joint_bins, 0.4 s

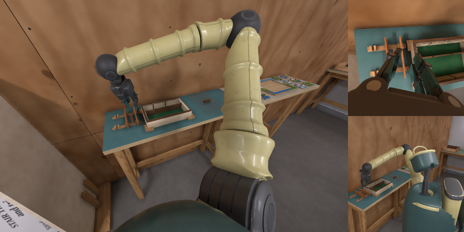R joints 147 49 47 124 95 84 108, 641 -292 129, 31 -33 -89, -72 -69 0, 32. Torso joints 456. Camera 110 -63 456, 54 -57 -62, -72 -69 0

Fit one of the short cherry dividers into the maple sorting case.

114 126 135 133 114 97 82 73 128
